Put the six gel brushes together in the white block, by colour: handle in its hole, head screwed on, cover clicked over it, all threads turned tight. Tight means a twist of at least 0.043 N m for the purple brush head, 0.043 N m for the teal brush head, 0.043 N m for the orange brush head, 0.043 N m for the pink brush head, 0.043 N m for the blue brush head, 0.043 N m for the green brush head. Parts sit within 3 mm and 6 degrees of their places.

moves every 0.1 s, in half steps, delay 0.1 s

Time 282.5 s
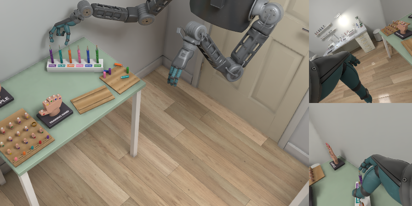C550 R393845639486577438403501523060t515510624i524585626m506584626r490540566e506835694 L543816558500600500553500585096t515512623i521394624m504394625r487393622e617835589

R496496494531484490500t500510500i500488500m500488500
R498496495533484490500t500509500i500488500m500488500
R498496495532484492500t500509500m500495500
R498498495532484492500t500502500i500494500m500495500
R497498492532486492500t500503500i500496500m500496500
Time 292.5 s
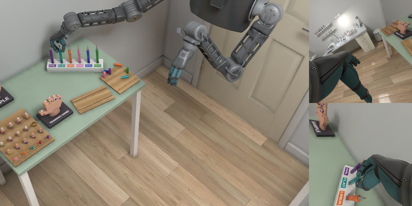C550 R393860638510599498402510517014t515532624i524561625m506562625r490541560e488823682 L543816558500600501553500585096t515512623i521394624m504394625r487393622e617835589

R498498499498390499500t500499500r500499505
R497498501498392499500
R499500497498394499500
R498500495498394499500
R498500499500394500500
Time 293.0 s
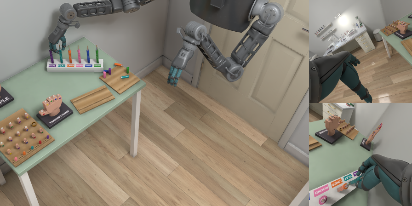C550 R393860637508599507430510429015t515532624i524562625m506562625r490540566e485817694 L543816558500600500553500585096t515512623i521394624m504394625r487393622e617835589

R499498502499414502500
R500498500497454501500
hold
R502502501501498498500
hold
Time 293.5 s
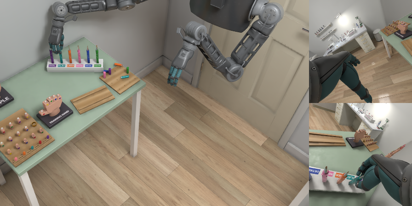C550 R393859638503600509471509405016t515531624i524562625m506562625r490540566e479810689 L544816558500600500553500585096t515512623i521394624m504394625r487393622e617835589

hold
R500500500500502500500t500505500i499496500m500495500
R500502500500504500500
R500502500500506500500i500495500m500495500
R498500499500514500500i500499500m500499500
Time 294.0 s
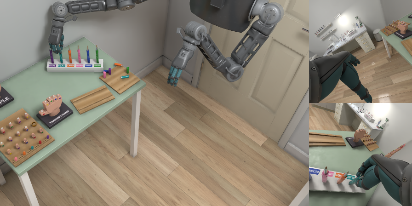C550 R393859638503600509470509405009t515535624i524559625m506559625r490540566e478810689 L543816558500600500553500585096t515512623i521394624m504394625r487393622e617835589

R499500502502548501500t500506498i500498499m500498498r500501499
R499502502502582501500t501510496i499497498m499496497r500500497
R502502501500600500500t501511496i499496498e537542525
R500500500497604501500i499495498m500494498r500500497
R498498499497608501500r500500497
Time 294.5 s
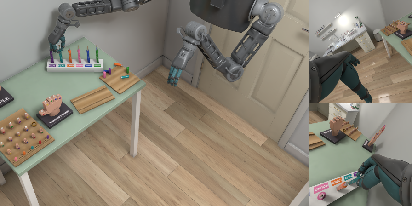C550 R393860638508599506422510438006t515537623i524558625m506558624r490540563e484816694 L544816558500600501553500585096t515512623i521394624m504394625r487393622e617835589

R498500499500608500500
R498500499500610500500r500500497
R498500499500610500500
R500500500500610500500m499495498r500501497
R500500500503610499500
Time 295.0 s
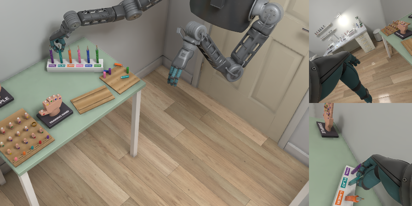C550 R392860638509599495405510528006t515537623i524558625m507558625r490540559e488822685 L543816558500600500553500585096t515512623i521394624m504394625r487393622e617835589

R500498500503610499500
R502498501501610498500t502509498r500501498
R502498501500602500500
R502500501501592498500
R502500501501576498500t502509497r500501499
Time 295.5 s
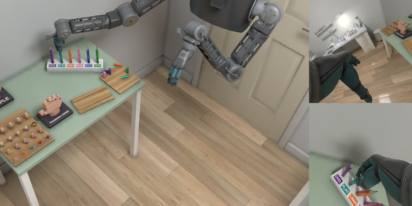C550 R392860638502599489467512594006t515537624i524558625m506557625r490542556e483814662 L543816558500600500553500585096t515512623i521394624m504394625r487393622e617835589

R503500499501544498500
R500500500502516501500
Rt501507498i499496499m500497499
Rt501506498
Rt501505498i499497499m500498499r500500501
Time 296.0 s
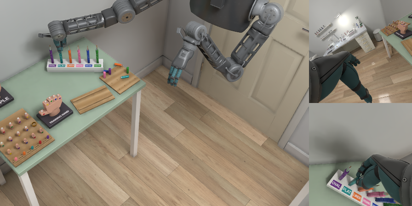C550 R392860638500599489495511599006t516537624i524558625m506557625r490543555e478802653 L544816558500600500553500585096t515512623i521394624m504394625r487393622e617835589

R500498500500498500500t500502499i500498499m500499499r500500501
R501498498500492500500t500499500i500501500m500501500r500500499
R501500498500466500500t500498500i500503500m500503500r500500499
R501502498500436500500t500498500
R502502501500414500500
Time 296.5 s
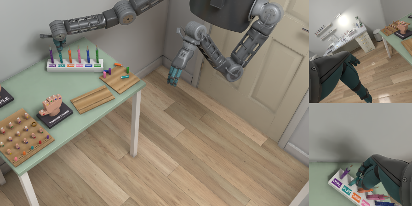C550 R392859638501599489479511597010t515535624i524560625m506559625r490543555e480806655 L543816558500600500553500585096t515512623i521394624m504394625r487393622e617835589

R501500503500400500500t500498500m500501500r500499502e531566588
R497500501500394500500m500501500r500499505
R498500499500390500500m500501500r500499507
R501500498498390499500i500501500r500500507
R500498500498390499500t500499500m500501500r500499505
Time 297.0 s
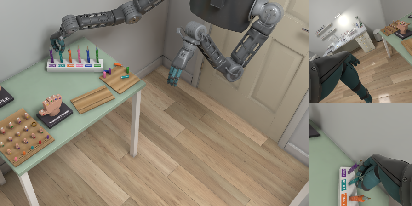C550 R393860638509599495410510542014t515532624i524561625m506561625r490541561e487822676 L543816558500600501553500585096t515512623i521394624m504394625r487393622e617835589

R497498501500390500500r500499504e498488575
R497498501500390500500
R498498499498392499500
R499500497496394498500
R500500496498394499500m501501501
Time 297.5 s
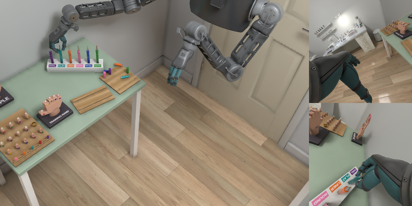C550 R393859639509599505414510449015t515532624i524563625m505561625r490540566e487819694 L543816558500600501553500585096t515512623i521394624m504394625r487393622e617835589

R500500496500394500500
R500498500500404500500
R499498502498440499500
R500500500500476500500
hold
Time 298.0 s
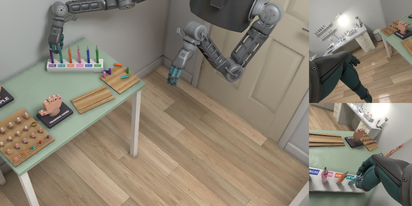C550 R392859638503600509470509405016t515532624i524562625m506562626r490541566e479809690 L543816558500600500553500585096t515512623i521394624m504394625r487393622e617835589

R502500501500500500500
hold
hold
R499502497500502500500t500503501i500497501m500494500
R499502497500504500500
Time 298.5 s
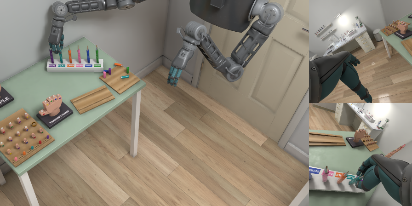C550 R393859638503600509471509405016t515532624i524562625m506562626r490541566e478809689 L543816558500600500553500585096t515512623i521394624m504394625r487393622e617835589

R499502497500506500500t500504500i500496500
R500500500500514500500m500498499
R500502500500548500500t500507498i499497499m500496498r500500499
R501502503500582500500t500505498r500500497e534540532
R501502503500600500500t500506498i499497499
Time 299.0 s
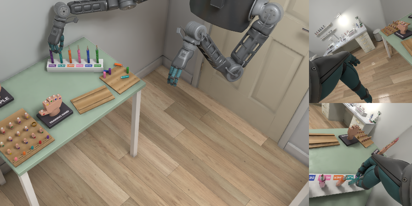C550 R392860638505600508449510415008t515535624i524558625m507557626r490541565e480811692 L543816558500600500553500585096t515512623i521394624m504394625r487393622e617835589

R500500500500604500500t501507498i499496499m499495498r500500497
R498500499500606500500t501508498r500500497
R500500500500608500500t502509498i499496499m499495498
R499500502500610500500t502510497i499495498m500495498r500500497
R499500502500612500500r500501497
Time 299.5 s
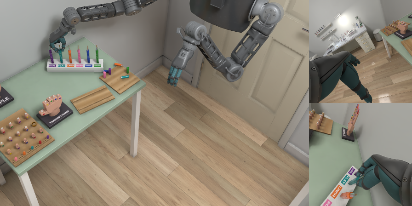C550 R393860638510599500401510490006t515536624i523558625m506556625r490541560e487820692 L543816558500600500553500585096t515512623i521394624m504394625r487393622e617835589

R498500499500612500500t501510497
R500500500502610501500r500501498
R500498500503610499500
R500498500501610498500r500501498
R500498500500600500500
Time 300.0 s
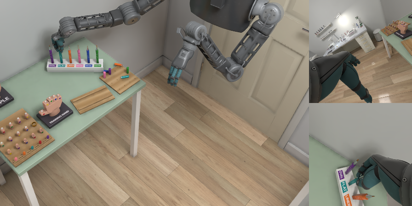C550 R392860638506599490437511577006t515536624i523557625m506556625r490542557e485819672 L544816558500600500553500585096t515512623i521394624m504394625r487393622e617835589

R502500501502590501500
R502500501503576499500
R501500498501546498500
R500498500t501506498i500497499m500496498
hold
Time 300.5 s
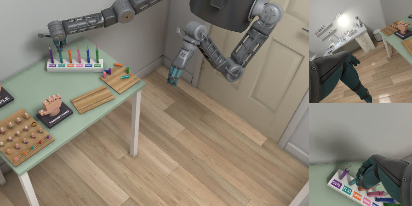C550 R392860637500599489494511599006t515536624i523557625m506556625r490543556e478802653 L543816558500600500553500585096t515512623i521394624m504394625r487393622e617835589

hold
R499500497500496500500m500497499
R499500497500488500500t500503500i500499500m500499500
R500500500500460500500t500499500i500501500m500501500
R502502501500432500500t500497500i500503500m500503500
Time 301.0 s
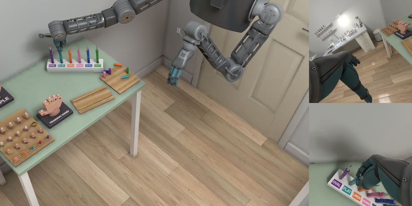C550 R392860638500599489491511599007t515535624i524558625m506556626r490543556e478803654 L543816558500600500553500585096t515512623i521394624m504394625r487393622e617835589

R502502501500410500500t500497500i500503500m500503500
R500500500500400500500m500503500e530562592
R497498501500394500500t500499500m500503500r500499502
R498500499500390500500r500499505
R500500500498390499500i500501500m500502500r500499505
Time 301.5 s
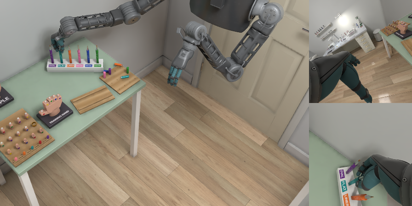C550 R392860638508599494418510557014t515532624i524561625m506561625r490542557e486820673 L543816558500600501553500585096t515512623i521394624m504394625r487393622e617835589

R500500500498390499500r500499506
R498498499498390499500r500499505
R498498499498390499500r500499504
R498498499498392499500r500500503
R498500499497392501500
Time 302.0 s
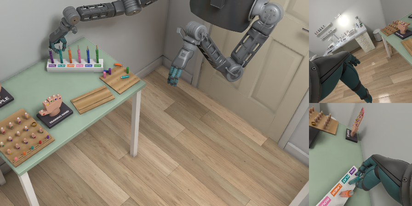C550 R393860638510599504408511463014t515532624i524562625m506561625r490540565e487820692 L543816558500600501553500585096t515512623i521394624m504394625r487393622e617835589

R497500497498394499500r500500501
R498498499498396499500
R499498502498410499500
R500498500497448501500
R500500500500482500500
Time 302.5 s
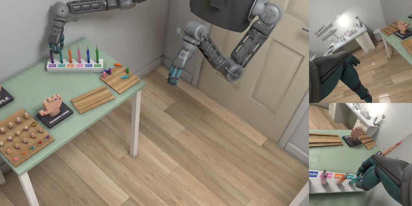C550 R392859638503600509468509406015t515532624i524562625m506562625r490540566e479810691 L543816558500600500553500585096t515512623i521394624m504394625r487393622e617835589

hold
hold
R498500499500502500500t500505500i499495500m500495500
R501500498500504500500
R501502498500508500500m500495500
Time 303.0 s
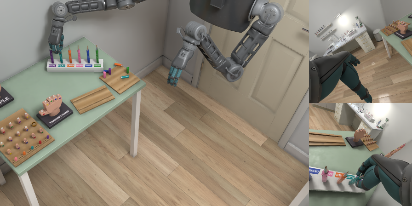C550 R392859638503600509470510405011t515534624i524560626m506560626r490540566e478809689 L543816558500600500553500585096t515512623i521394624m504394625r487393622e617835589

R500502500500516500500t500504499i500498499m500498499r500500499
R499502502500548500500t501508497i499497498m500497498r500500497
R500502500500582500500t502512496i499496498m500496497
R502502501500600500500t502510496r500500497
R500500500500604500500t502510497i499494499m499495498r500500497
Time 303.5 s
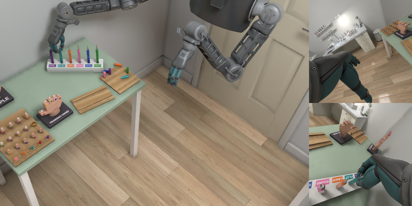C550 R392860638507600507434510426007t515537624i523558625m507558625r490540563e482813694 L543816558500600501553500585096t515512623i521394624m504394625r487393622e617835589

R498500499500606500500e522532484
R500500500500608500500r500500497
R500500500500610500500r500500497
R499500502500610500500
R499500502500610500500r500501497
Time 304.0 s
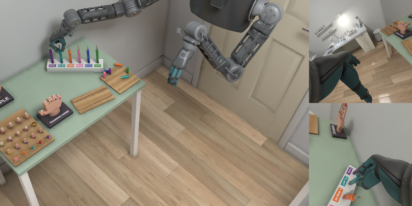C550 R393860638510599498401511511006t515537624i524558626m506557625r490540559e487821689 L544816558500600500553500585096t515512623i521394624m504394625r487393622e617835589

R499500502502610501500
R500500500503610499500
R500500500501610498500i499494498m500497499r500501499
R502500501500602500500
R502500501502590501500
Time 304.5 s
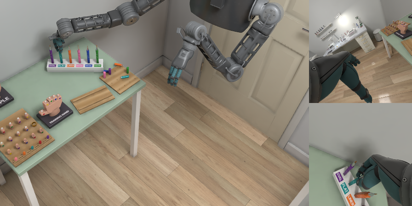C550 R392860638504599489453512588006t515537624i524558626m506557625r490542556e484816667 L543816558500600500553500585096t515512623i521394624m504394625r487393622e617835589

R503500499503576499500
R503500499501546498500
hold
R501502503500502500500
hold
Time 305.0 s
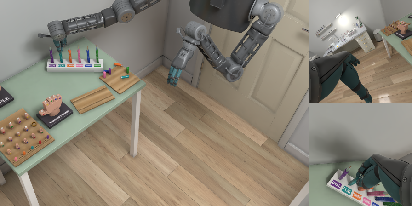C550 R393860638500599489496511599006t515537624i524558626m506557625r490542556e478802653 L543816558500600500553500585096t515512623i521394624m504394625r487393622e617835589

hold
hold
Rt501509497r499501500
R500500500500496500500t501504499i499497499m500498499r500501500
R500498500500488500500t500499500i500501500m500501500r500499500
